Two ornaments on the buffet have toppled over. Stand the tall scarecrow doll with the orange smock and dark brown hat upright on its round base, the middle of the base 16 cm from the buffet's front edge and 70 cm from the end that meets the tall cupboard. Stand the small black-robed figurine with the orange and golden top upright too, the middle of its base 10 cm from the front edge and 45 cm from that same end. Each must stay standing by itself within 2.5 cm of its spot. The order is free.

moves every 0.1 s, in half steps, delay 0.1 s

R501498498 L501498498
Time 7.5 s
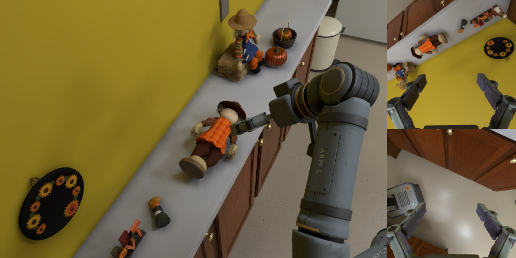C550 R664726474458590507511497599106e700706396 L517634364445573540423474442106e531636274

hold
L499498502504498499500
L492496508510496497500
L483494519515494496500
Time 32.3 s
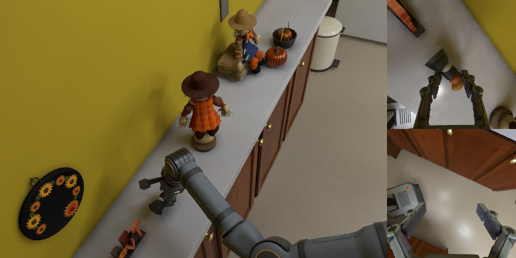C550 R663726474458591507511498599106e700707396 L454736379469594513478479595046e524690308

L519500509502546499500
L519502507500546500500
L519502507500542500500
L514508504500532500500
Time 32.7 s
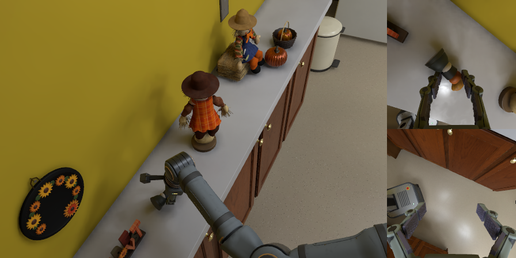C550 R663726474458591507511498599106e700707396 L457737381474594522505479598046e524688305

L511512501500522500500
hold
L506504498
hold
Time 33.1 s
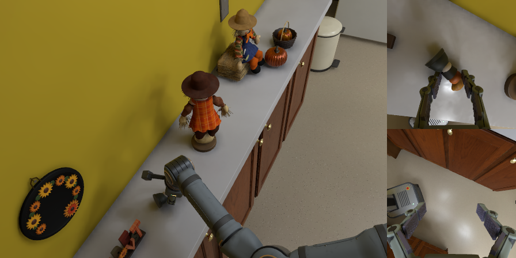C550 R663726474458591507511498599106e700707396 L458739381477594525518479596046e524688304

hold
hold
L503498497
L503504497
L503508497
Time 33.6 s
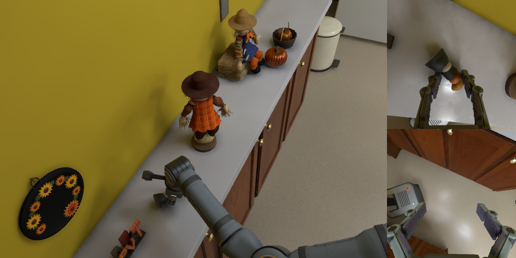C550 R663726474458591507511497599106e700707396 L458739381477594525518479596046e524689305

L503510497
L503510497
L503508497
L503504497
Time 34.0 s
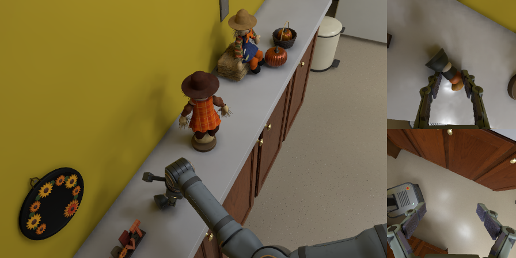C550 R663726474458591507511497599106e700707396 L458741381477594525518479596046e524690305

L503502497
hold
L503498497
hold
hold
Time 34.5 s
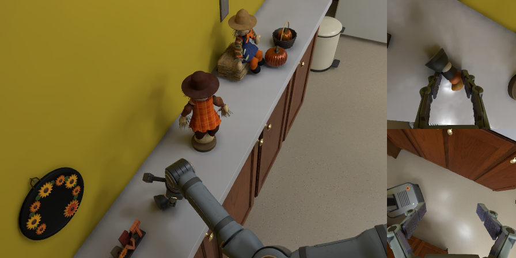C550 R664727474458591507511497599106e700707396 L458741381477594525518479596046e524690305

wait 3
L504498499500502500540
L504498499500502500540
L504498499500500500540
L503498497500500500540
